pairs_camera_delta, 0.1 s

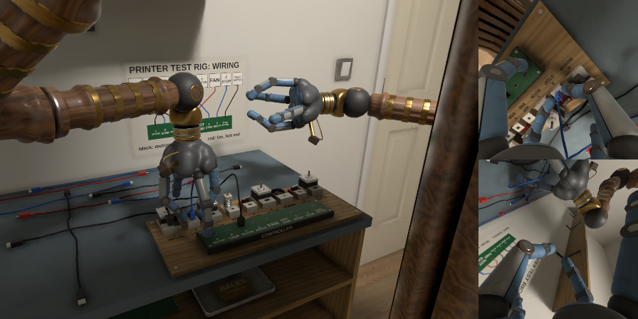R 38 -142 890, -99 5 -14, 1 -93 -37, 24, tips 0 -22 179, 146 0 158, 0 22 179, -144 0 159. L -111 126 805, 2 95 30, -89 16 -43, 25, tips 0 22 178, 90 0 180, 0 -22 179, -126 0 173. Base. Camera 451, 1 -93 -37

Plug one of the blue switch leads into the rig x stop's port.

R: position x=+0 y=+0 z=+0 thumb thumb_x=+0 thumb_y=+0 thumb_z=+0 index index_x=+0 index_y=+0 index_z=+0 middle middle_x=+0 middle_y=+0 middle_z=+0 ring ring_x=-2 ring_y=+0 ring_z=-2 | L: position x=+0 y=-9 z=-3 rotation rx=+0.1 ry=+0.1 rz=-0.2 grip=+1 thumb thumb_x=+0 thumb_y=+0 thumb_z=+0 index index_x=-5 index_y=+0 index_z=-1 middle middle_x=+0 middle_y=+0 middle_z=+0 ring ring_x=+8 ring_y=+0 ring_z=+4 | base forward=+0 left=+0 turn_left=+0.0
